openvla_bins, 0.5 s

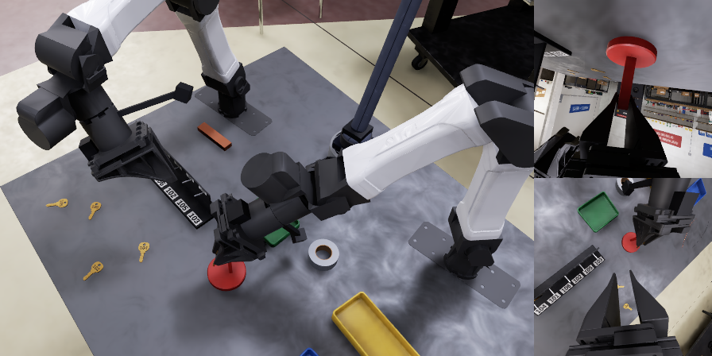R -158 -9 774, 40 76 51, 22 46 -86, 22. L -80 132 804, -82 46 33, 20 78 -59, 19. Camera 789, 1 -61 -79

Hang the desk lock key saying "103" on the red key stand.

128 128 128 128 128 128 76 134 128 130 128 127 127 57
